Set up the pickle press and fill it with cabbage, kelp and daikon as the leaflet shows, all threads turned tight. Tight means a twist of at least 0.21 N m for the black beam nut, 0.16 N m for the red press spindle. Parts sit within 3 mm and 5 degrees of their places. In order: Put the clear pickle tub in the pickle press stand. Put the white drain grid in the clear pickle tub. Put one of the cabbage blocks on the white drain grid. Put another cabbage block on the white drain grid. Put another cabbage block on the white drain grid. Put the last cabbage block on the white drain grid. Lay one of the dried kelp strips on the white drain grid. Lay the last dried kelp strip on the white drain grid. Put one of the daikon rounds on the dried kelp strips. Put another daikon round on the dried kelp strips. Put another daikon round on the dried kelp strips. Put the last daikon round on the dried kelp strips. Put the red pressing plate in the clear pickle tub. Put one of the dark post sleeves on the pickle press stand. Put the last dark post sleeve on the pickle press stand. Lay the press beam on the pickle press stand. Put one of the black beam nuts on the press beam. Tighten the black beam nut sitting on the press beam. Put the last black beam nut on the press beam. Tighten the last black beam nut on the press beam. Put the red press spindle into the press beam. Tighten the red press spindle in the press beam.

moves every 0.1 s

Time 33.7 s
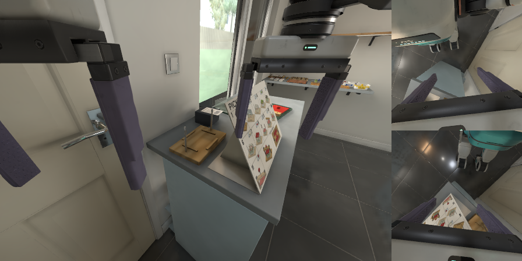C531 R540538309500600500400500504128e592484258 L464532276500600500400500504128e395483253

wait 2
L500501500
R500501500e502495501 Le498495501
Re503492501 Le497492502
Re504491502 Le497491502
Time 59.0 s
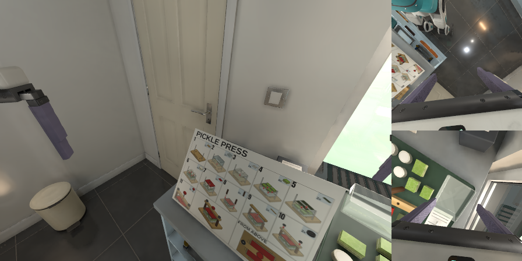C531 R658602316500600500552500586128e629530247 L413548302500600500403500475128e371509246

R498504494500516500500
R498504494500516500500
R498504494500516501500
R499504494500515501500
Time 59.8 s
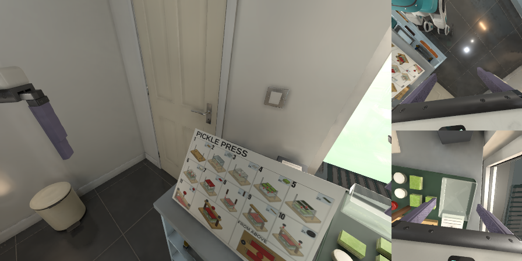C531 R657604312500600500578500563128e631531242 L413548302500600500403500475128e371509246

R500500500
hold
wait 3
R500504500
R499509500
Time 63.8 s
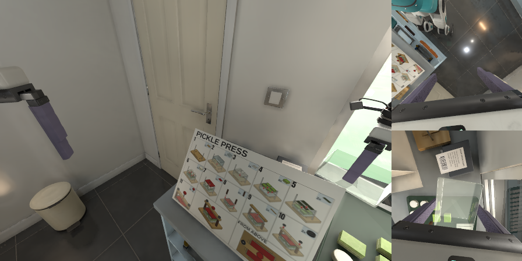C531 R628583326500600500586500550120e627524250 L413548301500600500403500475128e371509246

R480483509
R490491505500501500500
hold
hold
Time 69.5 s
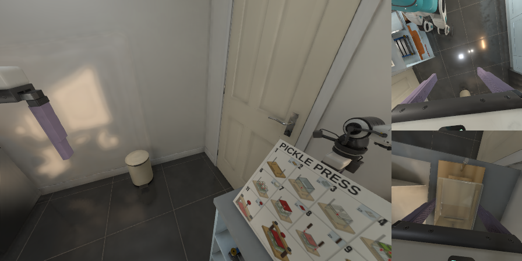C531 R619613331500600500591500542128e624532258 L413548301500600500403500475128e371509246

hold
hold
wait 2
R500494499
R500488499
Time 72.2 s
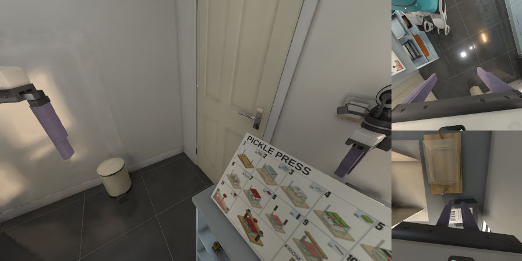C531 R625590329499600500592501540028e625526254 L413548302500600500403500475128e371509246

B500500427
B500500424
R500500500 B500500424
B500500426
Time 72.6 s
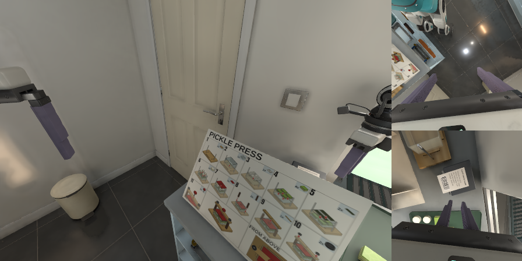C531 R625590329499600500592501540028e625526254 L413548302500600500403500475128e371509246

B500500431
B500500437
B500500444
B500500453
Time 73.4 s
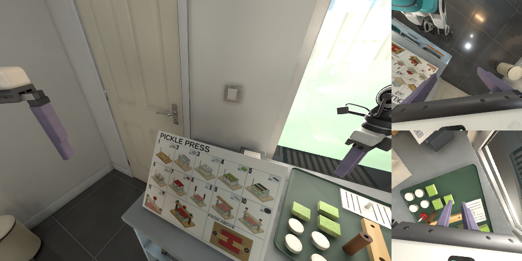C531 R625590329499600500592501540028e625526254 L413548302500600500403500475128e371509246

L499500500
hold
hold
R502501500
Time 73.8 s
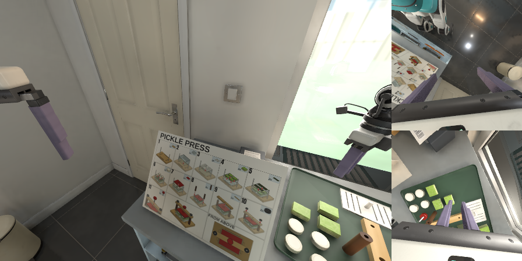C531 R625590329499600500592501540028e625526254 L413548301500600500403500475128e371509246

R510507498
R520514495500501500500
R531521492
R537525491500501500500
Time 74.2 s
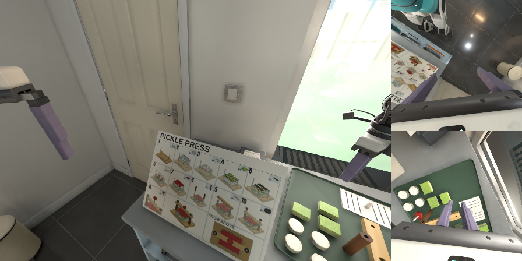C531 R633596327499600500592501539028e626528253 L413548302500600500403500475128e371509246

R539528491500502500500
R539528491
R539527491500501499500
R538525491500501499500
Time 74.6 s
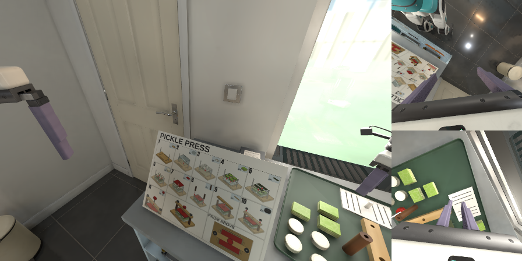C531 R650608323499600500593501537028e627534252 L413548302500600500403500475128e371509246

R530520493501501499500
R521514495501501499500
R511507498
R503502500
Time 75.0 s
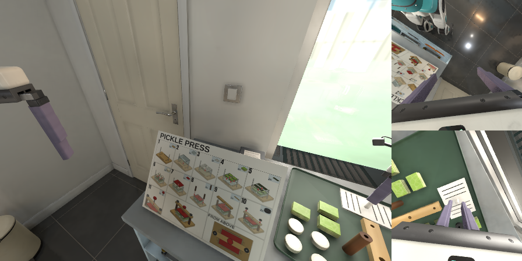C531 R660615320500600500593500536028e627537254 L413548302500600500403500475128e370509246

R500500501
hold
hold
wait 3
R500504499
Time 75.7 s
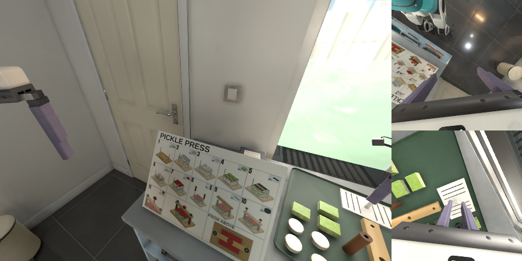C531 R660615320500600500593500536028e627537254 L413548302500600500403500475128e371509246

R501509499
R501516499
R500520500
R500518500
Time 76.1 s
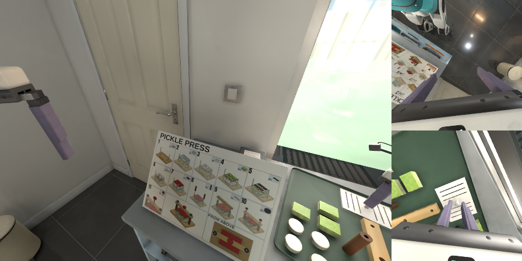C531 R660621320500600500593500536028e627540254 L413548302500600500403500475128e371509246

R500512500
R500506500
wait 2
R500500500500500500481
hold
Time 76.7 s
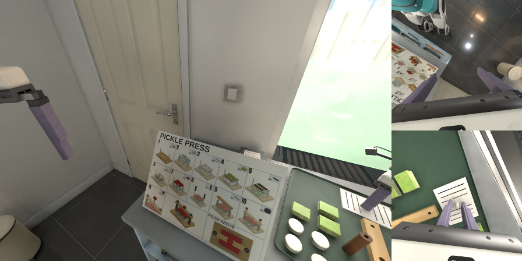C531 R660624320500600500593500536028e626541255 L413548302500600500403500475128e371509246

hold
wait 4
R500500500500500500497
hold
hold
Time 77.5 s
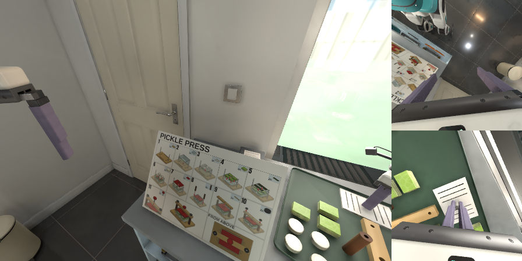C531 R660624320500600500593500536011e626541255 L413548302500600500403500475128e371509246

R500492500
R499482501
R492471503500502500500
R484464506499505500500e500483497
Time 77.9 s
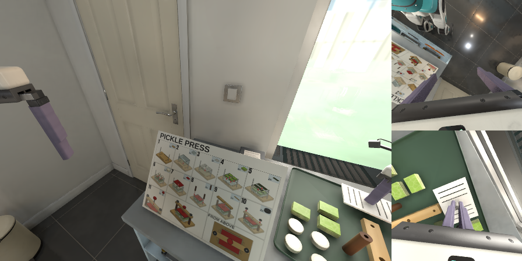C531 R658615321500600500594500534011e627538253 L413548302500600500403500475128e370509246

R476462509500506500500e500480498
R472464511500506500500
R470466510500506500500
R469466511500505500500
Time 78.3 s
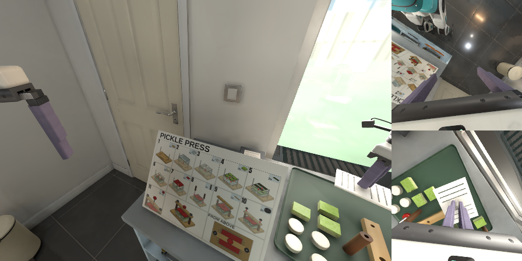C531 R646599326500600500597499525011e627530253 L413548302500600500403500475128e371509246

R469467511499505501500
R471470511499505501500
R478477509500504500500
R485485505500503500500
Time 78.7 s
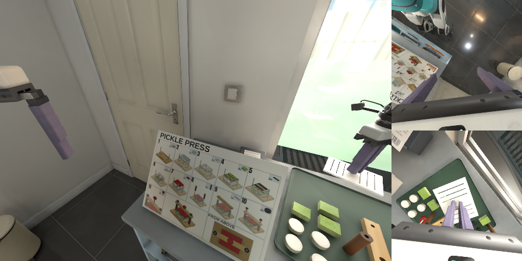C531 R635587330500600500598500519011e624525256 L413548302500600500403500475128e371509246

R493492502
hold
R500500500
hold
B500500501
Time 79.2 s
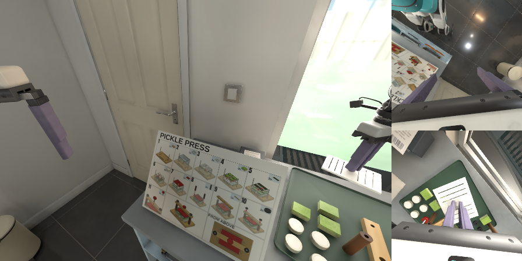C531 R634586330500600500598500518011e623524256 L413548302500600500403500475128e371509246

B500500507
B500500518
B500500532
R499499501 L499500499 B500500544
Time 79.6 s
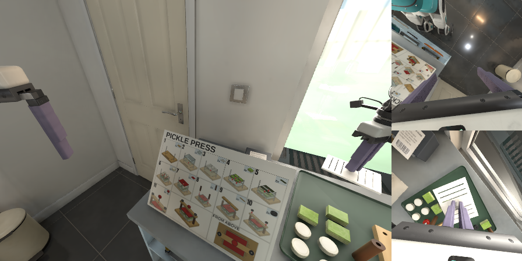C531 R634586330500600500598500518011e623524256 L413548302500600500403500475128e370509246

R498499501 L498500499 B500500554
R499500501 B500500562
R499500501 B500500568
B500500572
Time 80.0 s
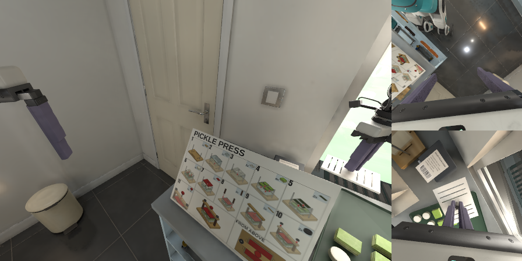C531 R633586331500600500598500518011e623524257 L412548301500600500403500475128e370509246

B500500574
B500500573
B500500570
B500500564
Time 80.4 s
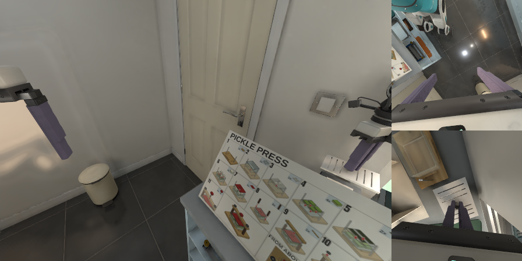C531 R633586331500600499598500518011e623524257 L412548301500600500403500475128e370510246

B500500556
B500500546
R501500499 B500500535
L501500500 B500500522
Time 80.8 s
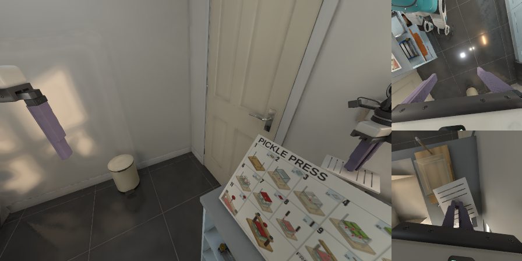C531 R633586331500600499598500518011e623524257 L412548301500600500403500475128e370510246

R501500499 B500500509
R502500499 L501500501
L501500501
hold
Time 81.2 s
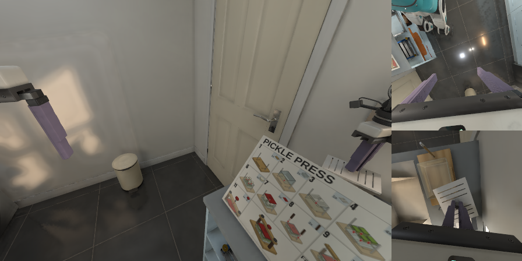C531 R634586330500600500598500518011e623524256 L413548302500600500403500475128e370509246

hold
R489499504500502500500
R477498508500505500500
R465498513500507500500
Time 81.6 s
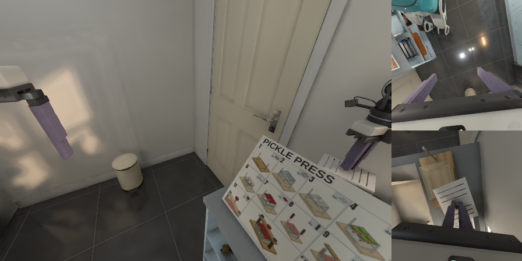C531 R629586332500600500599500515011e622524258 L413548302500600500403500475128e370509246

R459498516500508500500
R461502515500508500500
R467508513500507500500
R476521509501505500500
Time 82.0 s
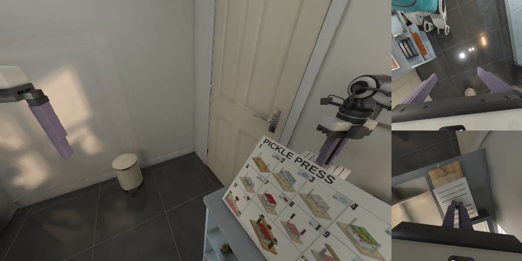C531 R613587339500600500600500503011e618523264 L413548302500600500403500475128e371509246

R484531506501503501500
R493530503500502501500
R497523501
R499513500
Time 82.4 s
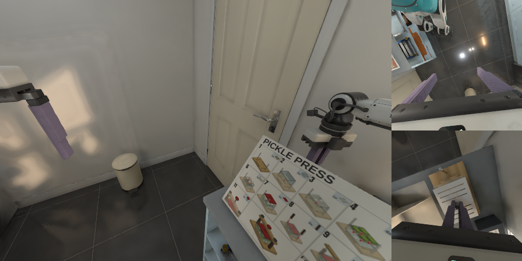C531 R608599341500600500600500499011e617528266 L413548302500600500403500475128e371509246

hold
hold
hold
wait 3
R499501501
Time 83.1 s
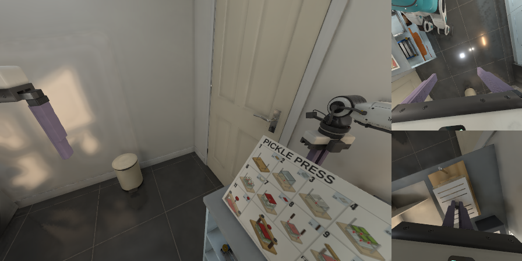C531 R608601340500600500600500500011e617528266 L413548302500600500403500475128e371509246

R498504502
R498509501
R500512500e499501502
R500517500
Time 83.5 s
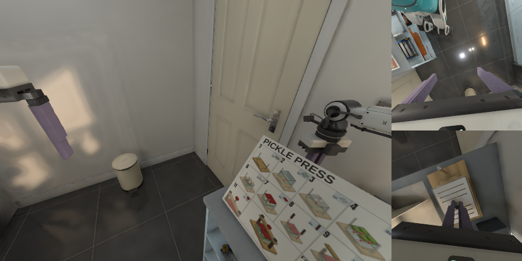C531 R608605341500600500600500500011e617529267 L413548302500600500403500475128e371509246

R500520501
R500525500
R500527500
R500523500
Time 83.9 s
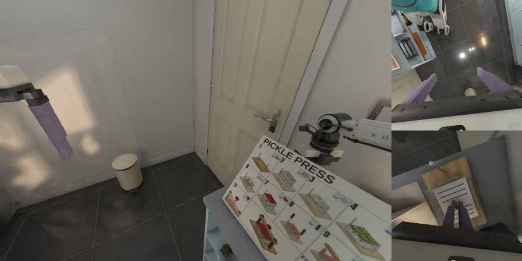C531 R608616341500600500600500500011e617533268 L413548302500600500403500475128e371509246

R500515500
R500507500
R500502500500500500515
hold
hold
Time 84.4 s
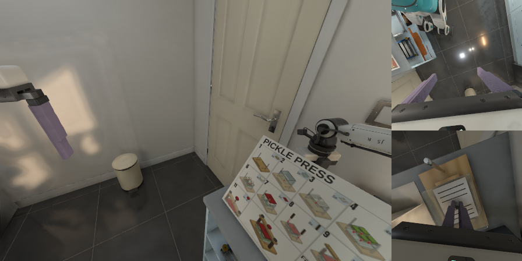C531 R608619341500600500600500500011e616535269 L413548302500600500403500475128e371509246

hold
hold
hold
hold
hold
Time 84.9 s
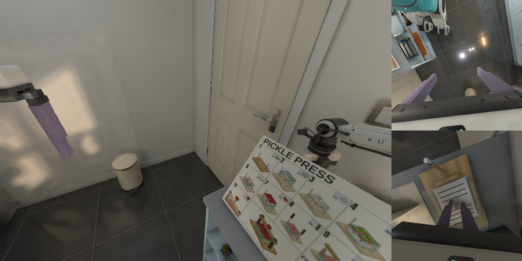C531 R608619341500600500600500500026e616535268 L413548302500600500403500475128e371509246

R500490500
R500479500
R500469500
R500463499500501500500
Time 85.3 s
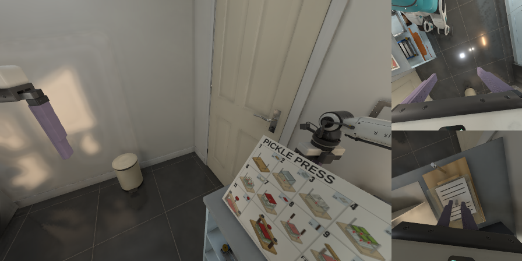C531 R608611341500600500600500500026e617531267 L413548302500600500403500475128e371509246

R498466497500505500500
R496473493500510500540
R494477487500513500500
R492478482500514500500e508487486
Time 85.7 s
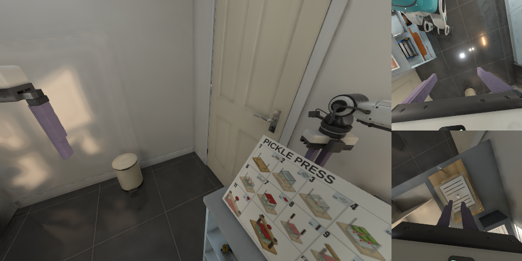C531 R606598338500600501599500486026e619526263 L413548302500600500403500475128e371509246

R490481481499513500500
R491484482499512500500
R493489487500509500500
R496493491500506500500
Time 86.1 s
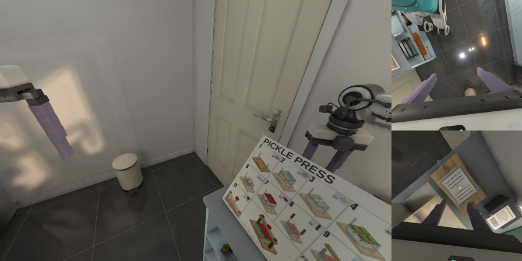C531 R602590331500600501595500469066e622523258 L413548302500600500403500475128e371509246

R498497495
R499499499
hold
hold
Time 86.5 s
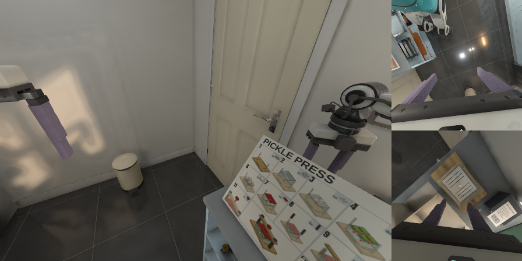C531 R602590329500600501594500467066e623522257 L413548302500600500403500475128e371509246

B500500499
B500500493
B500500482
B500500468
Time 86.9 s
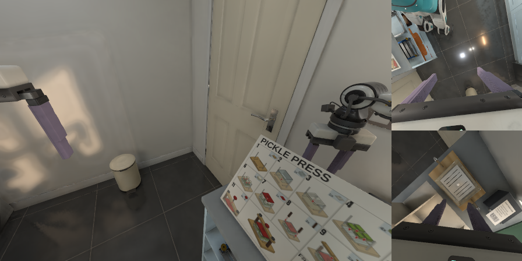C531 R602590329500600500594500467066e623522257 L413548302500600500403500475128e371509246

R502500499 L501500501 B500500456
B500500446
R501500499 L501500500 B500500438
L501500500 B500500431
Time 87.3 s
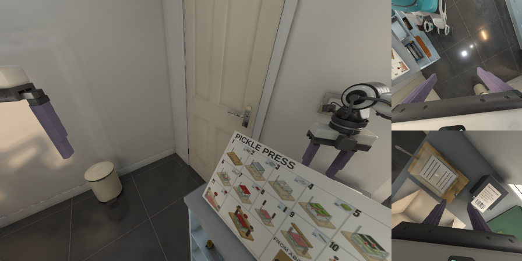C531 R602590329500600500594500467066e623523257 L413548302500600500403500475128e371509246

B500500427
B500500426
B500500427
B500500430
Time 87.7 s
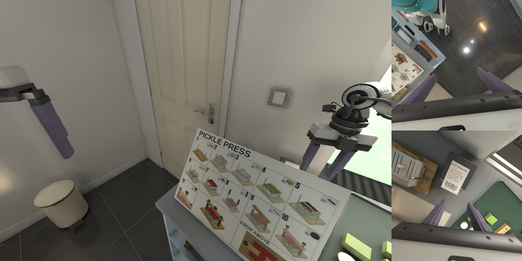C531 R602590329500600501594500467066e623523256 L413548302500600500403500475128e371509246

B500500436
B500500444
B500500454
B500500465
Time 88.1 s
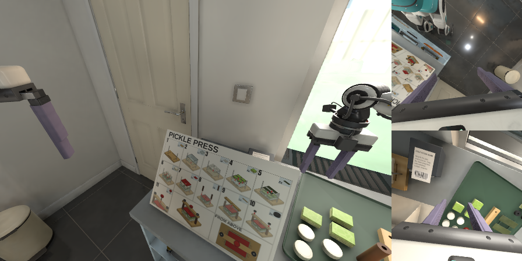C531 R602590329500600501594500467066e623523256 L413548302500600500403500475128e371509247

R499500501 B500500478
L499500499 B500500491
R498500501
hold
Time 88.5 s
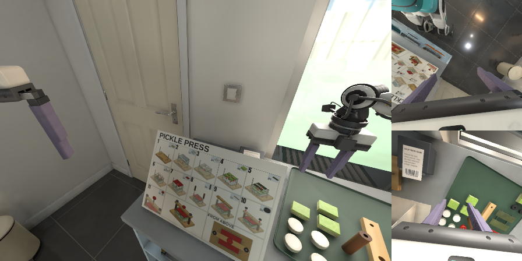C531 R602590329500600501594500467066e623523257 L413548302500600500403500475128e371509246

R500500500
hold
hold
hold
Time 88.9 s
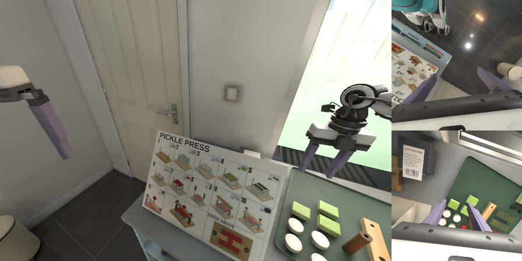C531 R602590329500600500594500467066e623522257 L413548302500600500403500475128e371509246

R498509496500503500500
R495521491500507500500
R493533485500511500500
R491541481500514501500
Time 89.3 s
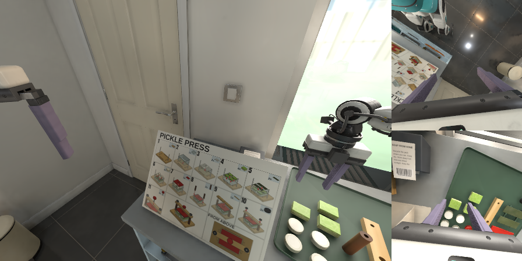C531 R599600325501600501590500455066e625525255 L413548302500600500403500475128e371509246

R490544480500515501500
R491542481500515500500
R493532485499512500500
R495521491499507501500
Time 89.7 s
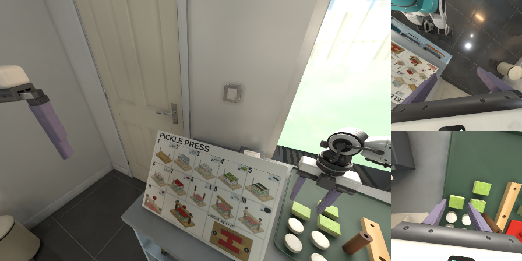C531 R595616317500600500579500439066e627531252 L413548302500600500403500475128e371509246

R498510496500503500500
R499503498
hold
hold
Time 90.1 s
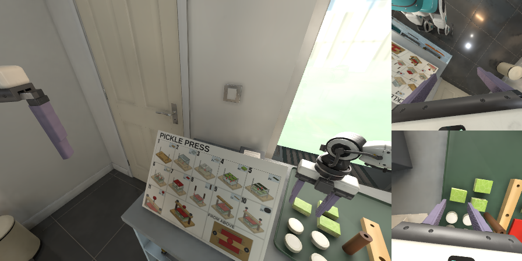C531 R595618317500600500578500437066e627532252 L413548302500600500403500475128e371509246

hold
hold
hold
R506500507500502500500e498496503
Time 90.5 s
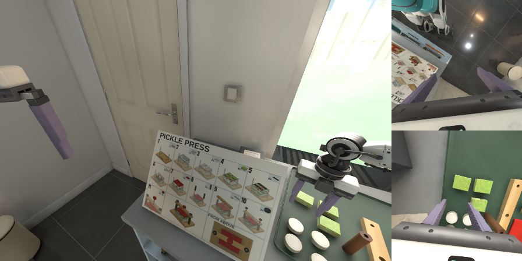C531 R595618317500600500578500437066e627532252 L413548302500600500403500475128e371509246

R510500512500503501500
R507499509500502501500
R502500503
hold
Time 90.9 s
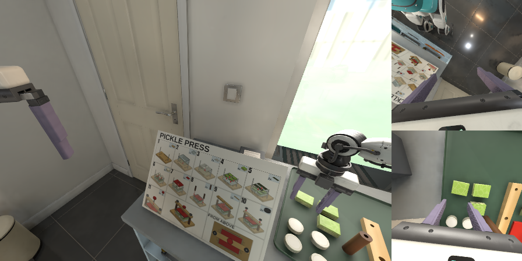C531 R598618320499600500576500435066e627531253 L413548302500600500403500475128e371509246

hold
hold
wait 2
R505497505500501500492
R510496511500502500500
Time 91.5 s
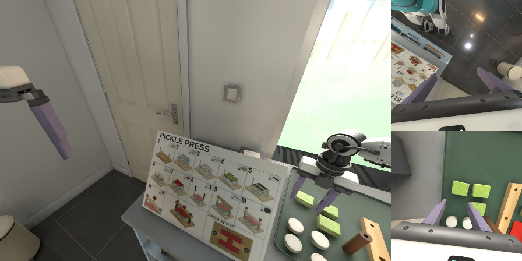C531 R599618321500600500576500435066e626531253 L413548302500600500403500475128e371509246

R515497516500503499500
R518500517500503499500
R515503514500502500500
R510504510500502500500
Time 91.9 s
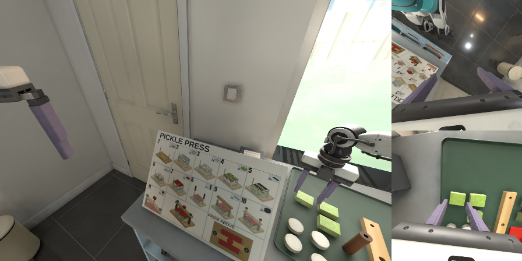C531 R605618327500600500573500432058e624532257 L413548302500600500403500475128e371509246

R505502505
hold
hold
hold
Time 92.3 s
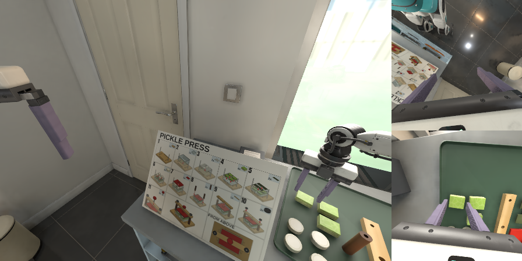C531 R607618329500600500572500431058e624532258 L413548302500600500403500475128e371509246

hold
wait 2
R500504500
R500508500
R500511500
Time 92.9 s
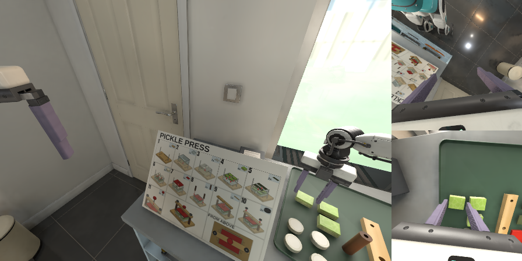C531 R607620328500600500572500431058e624533258 L413548302500600500403500475128e371509246

R500512500
R500511500
R500508500
hold
